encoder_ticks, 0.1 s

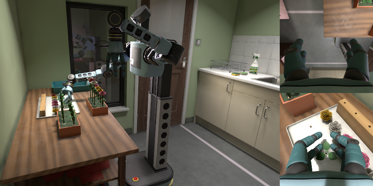R joints 34 26 -14 51 79 -67 10, 614 -249 61, 38 66 -64, 87 -50 0, 18, tips 19 -17 131, 19 17 131, -19 18 132, -19 -17 131. L joints 126 79 -99 94 -81 116 -73, 406 450 417, 0 0 -100, 0 -100 0, 112, tips 19 66 131, 19 -66 131, -19 -66 131, -19 66 131. Torso joints 750. Base. Camera 663 1279 578, -40 -87 -29, -91 41 3
2434,2344,1883,2623,2948,1286,2162,18,19,-17,131,19,17,131,-19,18,132,-19,-17,131,3486,2950,922,3121,1128,3370,1213,112,19,66,131,19,-66,131,-19,-66,131,-19,66,131,750,0,0,2048

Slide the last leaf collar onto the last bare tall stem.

2404,2378,1890,2782,2903,1307,2351,18,19,-17,131,19,17,131,-19,15,130,-19,-15,130,3486,2950,922,3121,1128,3370,1213,112,19,66,131,19,-66,131,-19,-66,131,-19,66,131,750,0,0,2048
